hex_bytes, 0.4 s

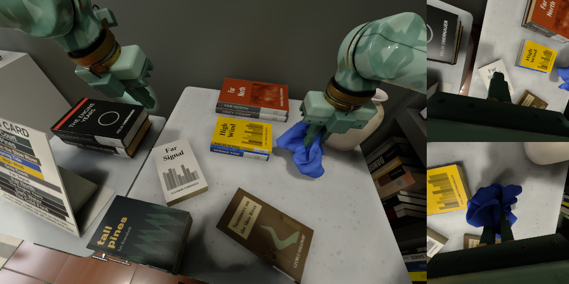R 235 323 259, 0 100 0, 99 0 -14, 11. L -144 247 308, 24 94 26, 96 -20 -19, 0. Base. Head 9 52. Camera 1193, 0 78 62, 100 0 0

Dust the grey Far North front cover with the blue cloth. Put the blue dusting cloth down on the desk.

7FE805800800800800F1A800804800800800800FFF7855CB730800800
